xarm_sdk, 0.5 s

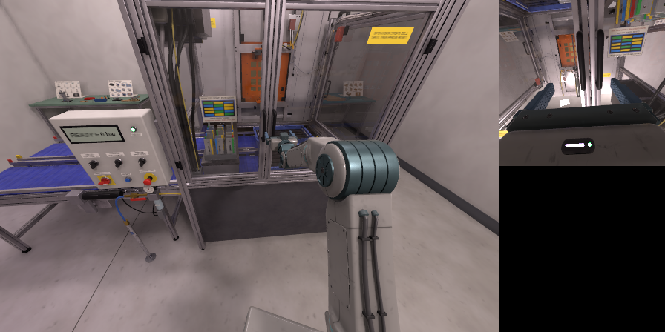R 769 246 1271, 94 35 1, -35 94 -1, 110. Base. Head 16 35. Camera 8 175 1615, 78 23 -58, 28 -96 0
arm.set_servo_cartesian([769.4, 246.1, 1270.7, -58.6, 89.2, -38.2])
arm.set_gripper_position(850)
base.move(0.0, 0.0, 0.0)
head.move(16.1, 35.5)

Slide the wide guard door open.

arm.set_servo_cartesian([812.2, 262.5, 1270.4, -60.2, 89.2, -39.7])
arm.set_gripper_position(549)
base.move(0.2, 0.0, 0.0)
head.move(16.0, 35.5)
